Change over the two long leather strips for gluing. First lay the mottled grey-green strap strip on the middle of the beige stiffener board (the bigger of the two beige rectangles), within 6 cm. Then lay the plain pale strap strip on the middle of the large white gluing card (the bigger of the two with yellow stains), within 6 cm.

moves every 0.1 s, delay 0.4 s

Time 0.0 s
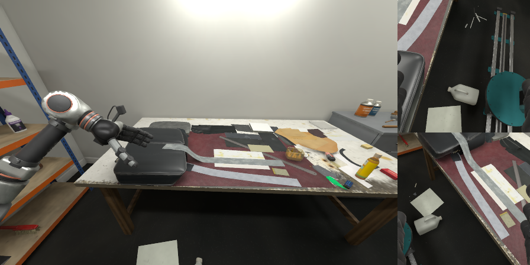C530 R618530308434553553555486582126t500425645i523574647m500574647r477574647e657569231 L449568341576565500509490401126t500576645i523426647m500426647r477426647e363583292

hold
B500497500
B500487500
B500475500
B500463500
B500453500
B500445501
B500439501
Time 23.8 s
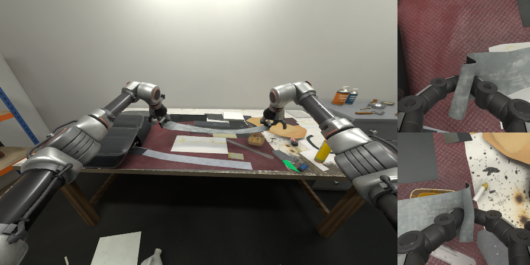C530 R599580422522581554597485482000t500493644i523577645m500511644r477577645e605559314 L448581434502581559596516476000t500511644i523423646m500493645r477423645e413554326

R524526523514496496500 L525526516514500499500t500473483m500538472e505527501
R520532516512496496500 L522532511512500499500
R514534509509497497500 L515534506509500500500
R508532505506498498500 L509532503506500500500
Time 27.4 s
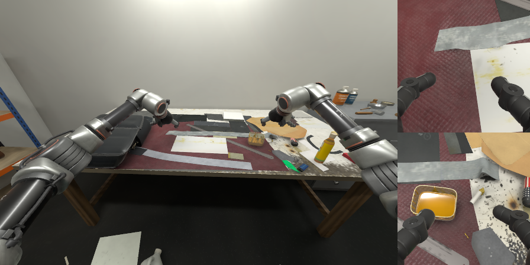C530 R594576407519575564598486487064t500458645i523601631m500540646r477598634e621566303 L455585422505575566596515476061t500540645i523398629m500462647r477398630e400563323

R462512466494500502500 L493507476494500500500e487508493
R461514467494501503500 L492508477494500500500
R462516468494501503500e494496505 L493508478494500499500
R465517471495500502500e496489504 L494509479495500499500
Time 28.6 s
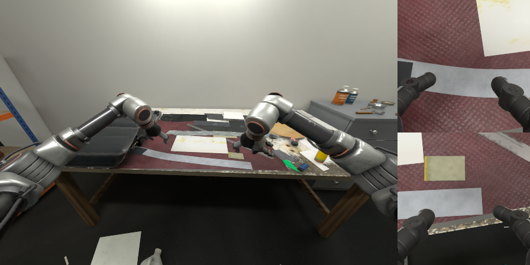C530 R552592368514587548599492486064t500458645i523601631m500540646r477598634e616566307 L447593394506587549596508474061t500540645i523398629m500462647r477398630e384568314

hold
R500509507497500501500
R501519513494501503500
R501525516492502504500
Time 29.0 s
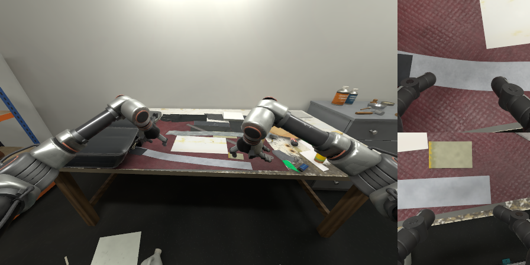C530 R550595367512588546599493486064t500458645i523601631m500540646r477598634e616566307 L446595393506588547596507474061t500540645i523398629m500462647r477398630e383569313

R501527516491501505500
R501525512491501505500
R501522509493501504500
R501519506495501503500
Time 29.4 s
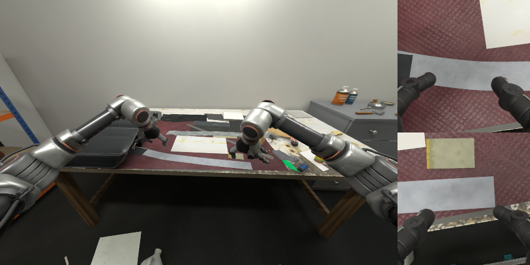C530 R551601371510592538599496485064t500458645i523601631m500540646r477598634e614569308 L446595393506588547596507473061t500540645i523398629m500462647r477398630e383569313

R500515504496501502500
R500512502
R500510501
Rm500500501
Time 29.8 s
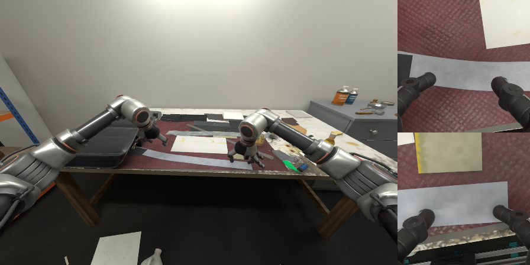C530 R551612375504596527599500484064t500458645i523601631m500540646r477598634e612574309 L446595393506588547596507474061t500540645i523398629m500462647r477398630e383569313

R500509501t500502500i500502498m500497501
Rt500505500m500491501
R498509501m500489501 L500501501
R497509501
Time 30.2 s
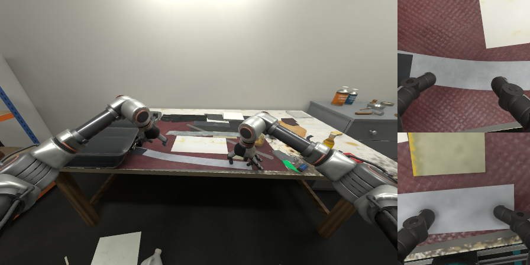C529 R551614376504597526599501484064t500459645i523601631m500540646r477598634e611575309 L446594393506588547596507473061t500540645i523398629m500462647r477398630e383569314

R497509501t500505500m500499501
R497509501t500505500m500499500
R497509501t500505500m500499500
R497509501t500505500m500499500
R497509501t500505499m500490500
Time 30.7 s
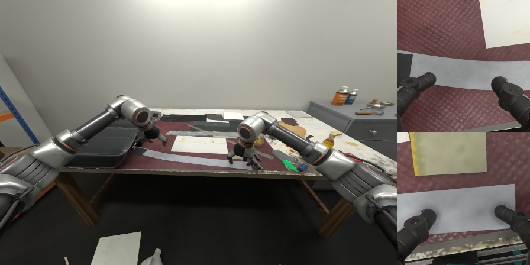C529 R550614376504596526599500484064t500460645i523600632m500542646r477598634e611575310 L446594393506588547596507473061t500540645i523398629m500462647r477398630e383569314

Rt500516496i500500499m500469496r500502498
Rt500527491i500497503m500450487r500499501
Rt500531489i500494504m500445482r500496503
Rt500528490i500494504m500459483r500495503
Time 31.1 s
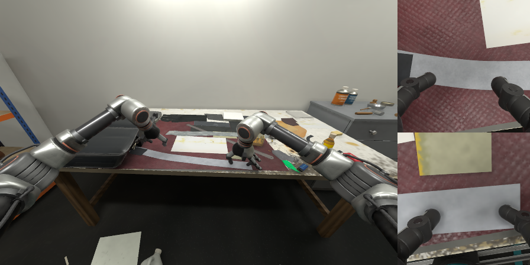C529 R549614376504596526599500484064t500466644i523600632m500548646r477598634e610575310 L446594393506588547596507474061t500540645i523398629m500462647r477398630e383569314

Rt500519495i500493505m500486496r500495504
Rt500518496i500493504m500488498r500493504
R501504501t500522491i500493504m500481492r500493504
R500504502t500526488i500493504m500477488r500494504
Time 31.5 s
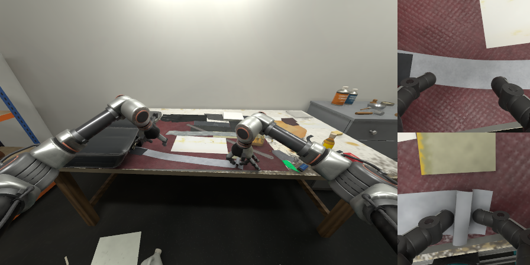C530 R548615376504597525599501484001t500486638i523594636m500505636r477594636e609576310 L446595393506588547596507473061t500540645i523398629m500462647r477398630e383569313

R499505502t500527486i500493504m500475486r500493504
R498504502t500527486i500494503m500474485
R497504502t500527485m500472484r500496502
R497504502i500497501m500471483r500496502
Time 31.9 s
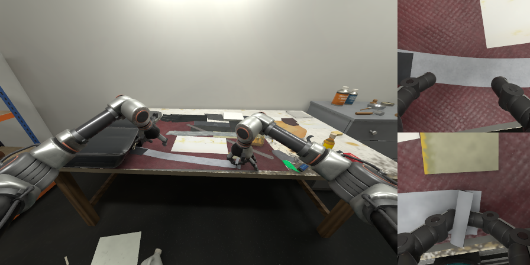C529 R547614376503597526599501484000t500488642i523586641m500506639r477588640e609576311 L446594393506588547596507473061t500540645i523398629m500462647r477398630e383569313

R496503502t500526484i500498501r500496502
R496503502m500470482r500495502
R496503501r500495502
R496503501r500495503
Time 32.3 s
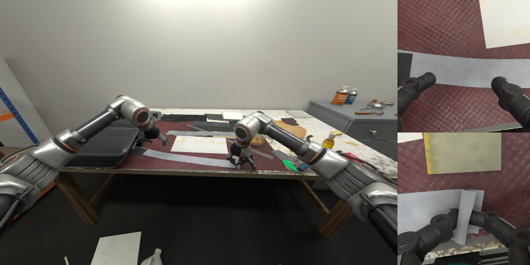C529 R546614376504597525599501484000t500491642i523580644m500508640r477586642e608575311 L446594393506588547596507473061t500540645i523398629m500462647r477398630e383569313

R495503501r500494503
R495503501
Rr500495502
Rr500495502
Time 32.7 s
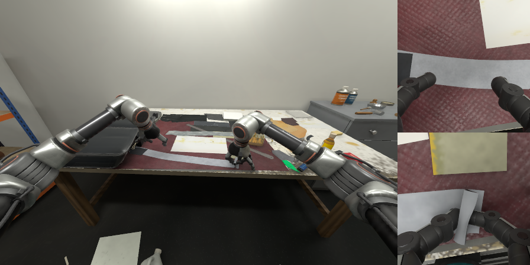C529 R545614377504597525599500484000t500491642i523578645m500508640r477584642e606575312 L446594393506588547596507473061t500540645i523398629m500462647r477398630e383569313

hold
Rr500495503
R499502500501500499500
R499498500502500494500
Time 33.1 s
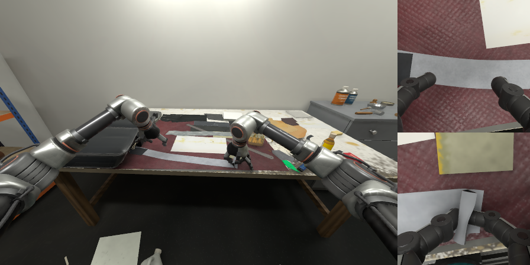C529 R543614377504597525599500484000t500491642i523578645m500508640r477583643e605575313 L446594393506588547596507473061t500540645i523398629m500462647r477398630e383569313

R499494500502499489500r500496502
R501491500503499485500
R504490499503499484500t500521488i500498500m500477488r500498500
R508491499503499483500t500516493i500496501m500484494r500496501e490481506
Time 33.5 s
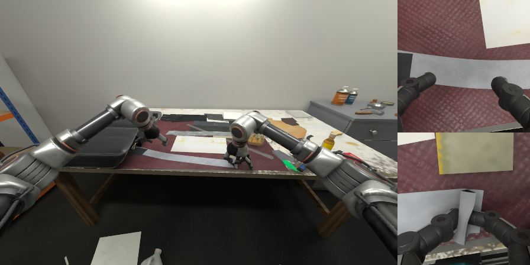C530 R543614377506596526599498484000t500491643i523578645m500508640r477582644e604574313 L446594393506588547596507473061t500540645i523398629m500462647r477398630e383569313

R510493500503499483500t500512496m500491498e493474505
R515493499502499485500t500515494i500500501m500486495r500499501e497473503
R520493499502499488500t500520490i500502500m500481490r500501500e503475499
R527493499501500493500t500523488i500502499m500476487e513476494
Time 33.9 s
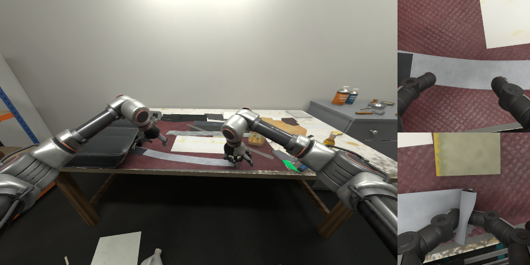C530 R545610377527592530596477485000t500491643i523576646m500508641r477577645e599567316 L446595393506588547596507473061t500540645i523398629m500462647r477398630e383569313

R530493498m500478488e521482490
R530493498t500517492i500499500m500484493
R529494499t500514493i500499500m500488495
R527494499i500501500
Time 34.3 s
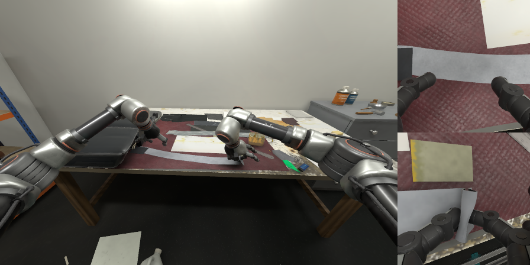C530 R552607376544583534590459485000t500491644i523576646m500508642r477576646e601555316 L446594393506588547596507473061t500540645i523398629m500462647r477398630e383569313

R524494499m500487495
R519495499r500501499
R513497500
R506499500
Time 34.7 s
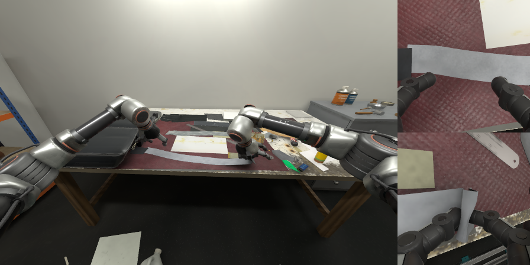C530 R565604376544583534590458485000t500491644i523576646m500508643r477576646e610553311 L446595393506588547596507473061t500540645i523398629m500462647r477398630e383569313

R502500500500500499500
hold
hold
L500509506497500500500
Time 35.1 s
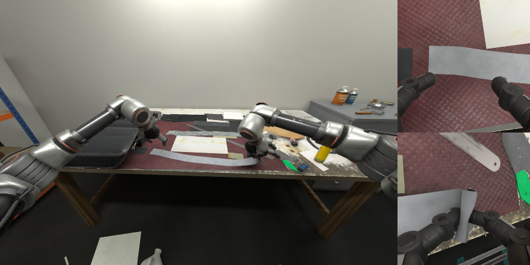C530 R572602375544583534590458485000t500491644i523577645m500508643r477577645e614552308 L446595393506588547596507473061t500540645i523398629m500462647r477398630e383569313

L499518512493500499500
L499525516490499499500
L499528516490499500500
L499526513491499500500
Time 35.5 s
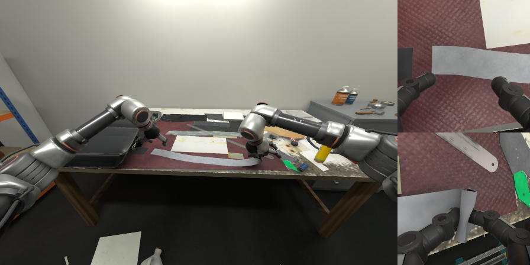C530 R573602375545583534589457485000t500491644i523577645m500508643r477577645e615552308 L446595393506588547596507473061t500540645i523398629m500462647r477398630e383569313

L499522509492499500500
L500518506494499500500
L500515504496500500500
L500512502498500500500
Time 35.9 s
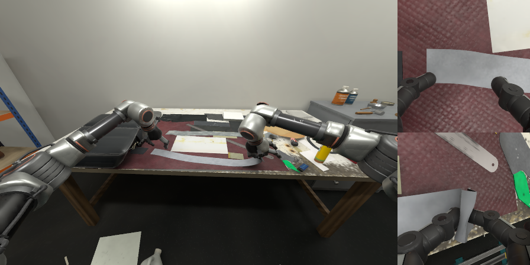C530 R573602375545583534589457485000t500491644i523577645m500508643r477577645e615552308 L445606399507594533596502473061t500540645i523398629m500462647r477398630e391572318

L499510501
L500508500
Lt500497500m500503500
L501507500t500495500m500505500
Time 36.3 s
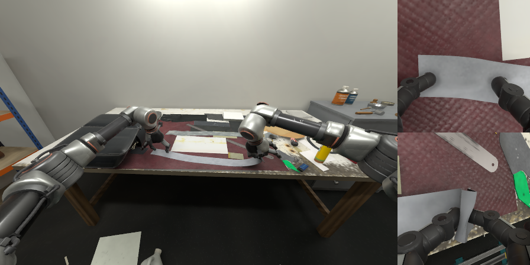C530 R573602375545583534589457485000t500491644i523577645m500508643r477577645e615552308 L445614401507597525597500474061t500540645i523398629m500461647r477398630e395573319

L502507500m500510500
R500500501 L503507500t500495500
L503507500t500495500m500505500
L503507500t500495500m500504500
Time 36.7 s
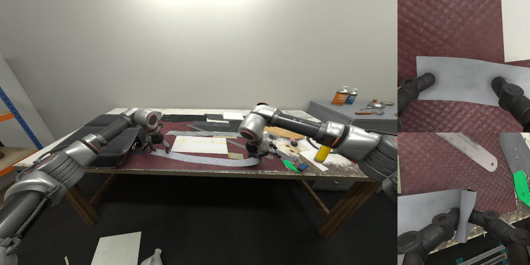C529 R573602376545583534589457485000t500491644i523577645m500508643r477577645e614552309 L445614402507596525597500474061t500540645i523398629m500461646r477398630e395573320

L503507500
L503507500t500495500
L503507500
Lm500505500
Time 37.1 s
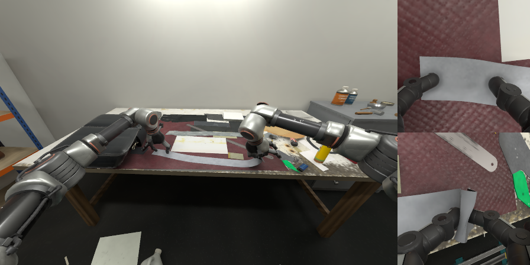C529 R573602376545583534589457485000t500491644i523577645m500508643r477577645e615552309 L446614402507596525597500474054t500536645i523398629m500464646r477398630e396573320

Lm500505500
L501507500
hold
Lt500496501
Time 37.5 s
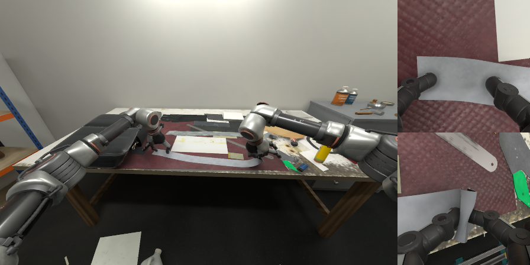C529 R573602376545583534589457485000t500491644i523577645m500508643r477577645e615552308 L447614401507596525597500474052t500532644i523398629m500463646r477398630e396573320

L502507500
L503506500
L503506500t500496500m500505500
L503505500t500496500
L504505499t500496500
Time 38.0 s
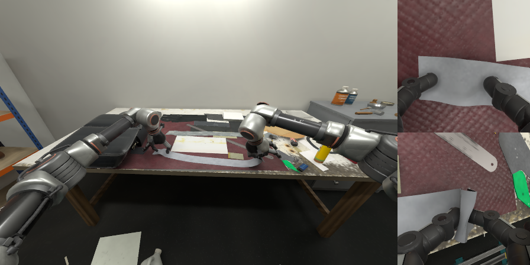C529 R573602376545583534589457485000t500491644i523577645m500508643r477577645e615552308 L448614401507596525597500474049t500530645i523398629m500464646r477398630e396573320

L504504499t500496500
L504504499t500496501
L504503499t500497501m500505501
L505503499t500497501
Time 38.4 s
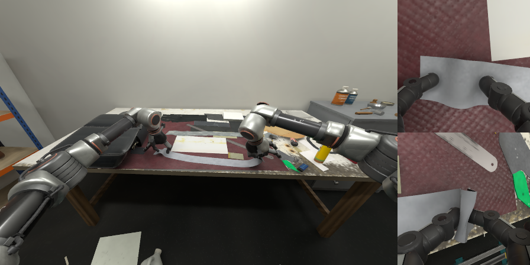C529 R573602376545583534589457485000t500491644i523577645m500508643r477577645e615552308 L449614401507597525597500474043t500526644i523398629m500465646r477398630e397573320

L505503499t500496500m500505500
L505504499t500496500
L505504499t500496500
Lt500496501
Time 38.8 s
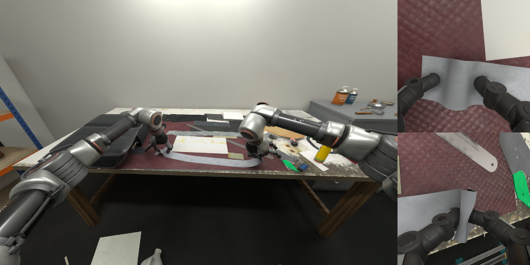C529 R573602376545583534589457485000t500491644i523577645m500508643r477577645e615552308 L451614400507597525597500474037t500520645i523398629m500465647r477398630e398573321

Lt500497501
Lt500496501
Lt500496500m500505500
Lt500495500m500505500
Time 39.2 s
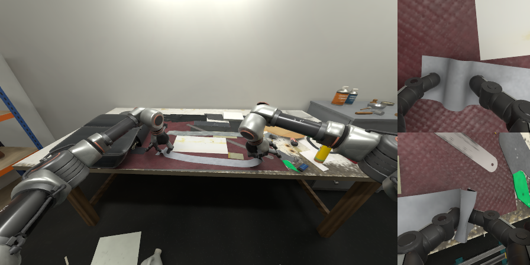C529 R573602376545583534589457485000t500491644i523577645m500508643r477577645e615552308 L452614400506597525597500474030t500514644i523398629m500466647r477398630e398573321

Lt500495500m500505500
Lt500495500m500505500
Lt500495500m500505500
Lt500494500m500506500
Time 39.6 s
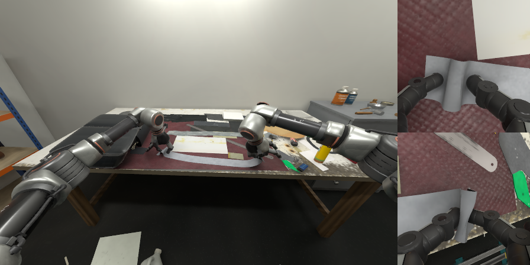C529 R573602376545583534589457485000t500491644i523577645m500508643r477577645e615552308 L453614400507597525597500474023t500511645i523398629m500471647r477398630e398573321

Lt500494500m500506500
Lt500494499m500506499
Lm500506499
Lm500506499
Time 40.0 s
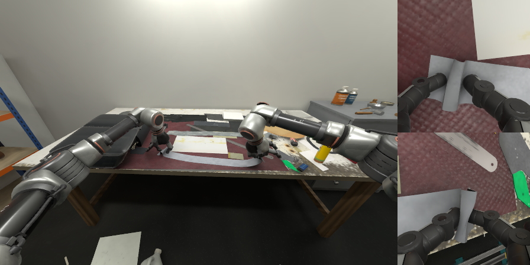C529 R573602376545583534589457485000t500491644i523577645m500508643r477577645e615552308 L453614400507597525597500474016t500507645i523398629m500474647r477398630e398573321

Lt500498500
Lm500505500
Lm500505500
L499503500m500506500
R500500501501499501500 L500496500503500502500
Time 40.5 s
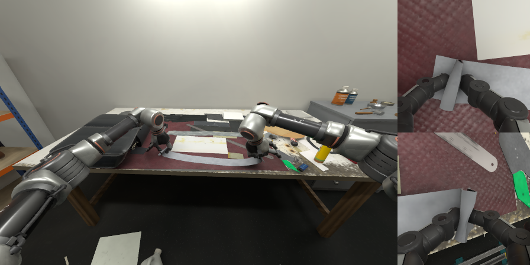C529 R573602376545583534589457485000t500491644i523577645m500508643r477577645e615552308 L453614400507597525597500474006t500503645i523398629m500480647r477398630e398573321

R500499501502499502500 L500488500506501505500m500507499
R500496501503499502500 L501478501510501508500m500507499
R501493501504499502500 L502472501512501509500m500507499
R501490503504498502500 L501473501511502510500m500508499
R500489504503498502500 L501476502510502509500t500491496i500501501m500513495
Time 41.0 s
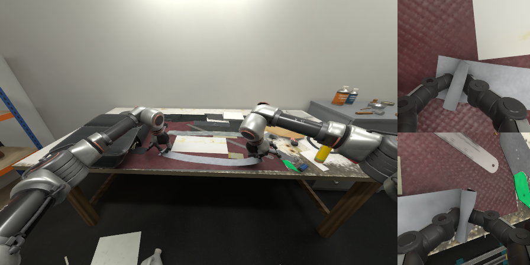C530 R573602375544583535590459485000t500491644i523577645m500508643r477577645e616552307 L453611399504596529596504474003t500504646i523398629m500483648r477398630e398572320

R500488504503499502500 L502480503510501508500t500480488i500503503m500530484r500502502
R501487504503499502500 L502483504509501507500t500470479i500506505m500543470r500505505
R501488504502499502500 L502486504507501506500t500468477i500506505m500546467r500508507
R500490504502500502500 L502489503505501505500i500506505
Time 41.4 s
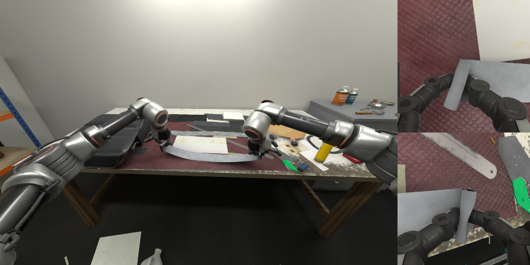C530 R573598377540582541591462485000t500491644i523577645m500508643r477577645e618551306 L453600401492589545594522474002t500504646i523398629m500485648r477398630e396565321

L501494502503500503500t500469478i500506505r500506505
R500498501 Li500507505r500506504
Li500507504
Li500507504
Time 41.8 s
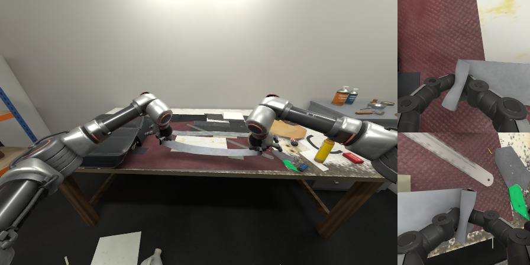C530 R573593378538582544593465485000t500491644i523577645m500508643r477577645e619549305 L454594402485583554591533475000t500503645i523403634m500486647r477404635e397562321

Li500507504
Li500507504
Li500507504
hold
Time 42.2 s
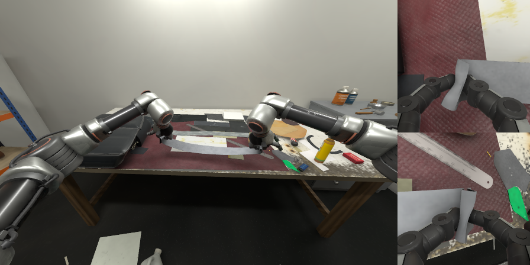C530 R573592379537582544593466484000t500491644i523577645m500508643r477577645e619549305 L454593403484582556591534476000t500503645i523412640m500486647r477415642e398561321

Li500503501r500496497
hold
Li500502500
R500500503500499499500 L499500503501500500500
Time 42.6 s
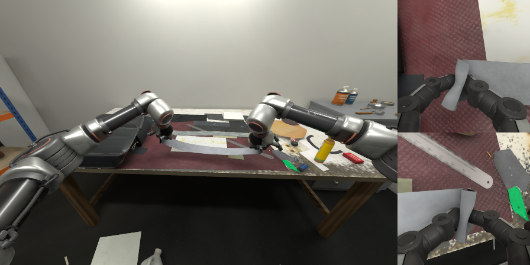C530 R573592379537582544593466484000t500491644i523577645m500508643r477577645e619549305 L454593403484582556591534476000t500503645i523420644m500486647r477416643e398561321

R499500514500499498500 L499499514502501501500
R497499526501500496500 L499499526502501503500
R493500536501500495500t500515493m500486494 L497499535503501505500
R489500540501499493500t500518491m500482491 L494499539504501506500
R483501539502498492500t500521489m500478488r500501500 L489500538505501506500
